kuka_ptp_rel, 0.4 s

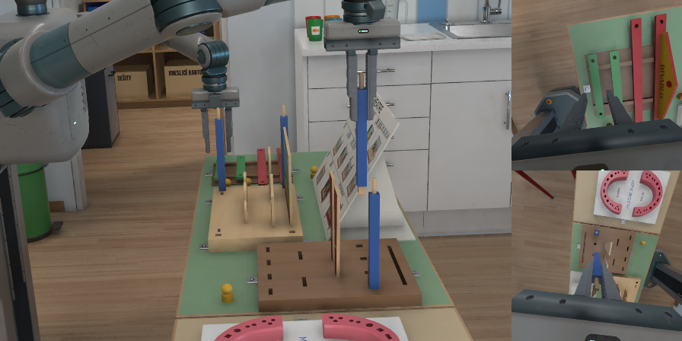R joints 118 34 -111 73 -67 92 -55, 702 -286 313, 0 1 -100, -100 1 0, 17. L joints 91 79 -105 132 81 -80 -37, 408 411 54, 0 0 -100, 100 0 0, 46. Torso joints 656. Base. Camera 501 -1658 660, 0 95 -31, 100 -2 -4

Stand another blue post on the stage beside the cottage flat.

R: PTP_REL {A1 3.16, A2 -2.20, A3 2.66, A4 9.17, A5 2.84, A6 0.07, A7 11.48}
R: GRIP(0.1)
L: PTP_REL {A1 0.00, A2 -0.04, A3 0.00, A4 -0.05, A5 0.02, A6 -0.01, A7 0.00}
